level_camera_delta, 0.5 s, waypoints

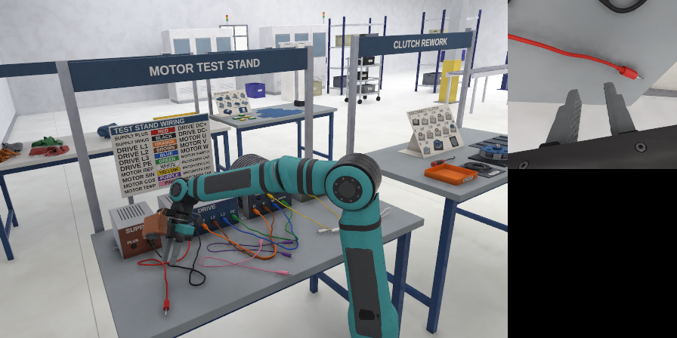R -306 635 957, -27 87 -41, 84 1 -54, 27. Base. Camera 735, -2 33 94, 100 5 0

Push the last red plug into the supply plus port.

R501517425499421499500 B500500500
